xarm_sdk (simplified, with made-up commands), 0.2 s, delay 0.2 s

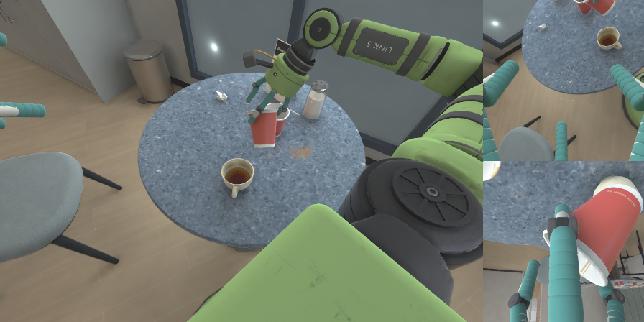R 414 -370 923, 31 39 -87, -95 19 -25, 78. L 442 5 1147, 21 -75 -63, -96 -27 0, 102. Camera 106 -49 1306, 45 -39 -80, -66 -76 0
right.set_servo_cartesian([413.6, -370.5, 923.1, -164.0, 25.3, -94.3])
right.set_gripper_position(649)
left.set_servo_cartesian([442.5, 5.5, 1147.0, -179.8, -51.3, -74.7])
left.set_gripper_position(850)

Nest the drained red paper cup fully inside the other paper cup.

right.set_servo_cartesian([435.0, -420.2, 939.5, -147.1, 13.5, -93.1])
right.set_gripper_position(641)
